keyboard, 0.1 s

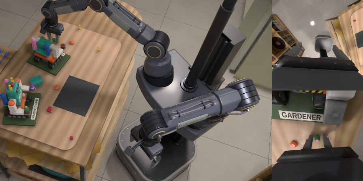R -287 1360 1191, 0 100 0, -96 0 27, 35. L 163 1047 420, 0 100 0, -61 0 79, 110. Base. Camera 2237, 11 83 54, 99 -13 0

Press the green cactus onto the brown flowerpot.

R> x35
